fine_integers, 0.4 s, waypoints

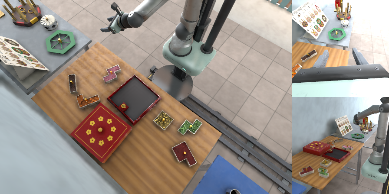R 387 -313 350, 21 -82 -53, -96 -28 5, 69. Base. Camera 835 353 1141, -30 -25 -92, -65 76 0
38730,-31255,35042,18712,-13646,9811,6899,0,0,0

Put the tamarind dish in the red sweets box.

50187,-34036,26338,22197,-10526,11306,3600,0,0,0
